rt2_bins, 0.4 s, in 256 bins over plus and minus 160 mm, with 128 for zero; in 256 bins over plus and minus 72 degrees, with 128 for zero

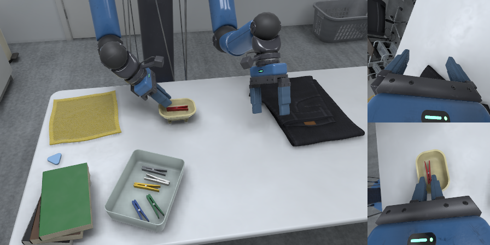R 538 -14 71, 1 62 -78, 100 -1 0, 16. L 699 261 139, 60 1 -80, -74 -37 -56, 94. Camera 1281 -63 692, -71 10 -70, 14 99 0

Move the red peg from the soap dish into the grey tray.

0 128 134 118 128 128 128 211 128 128 128 128 128 128 0
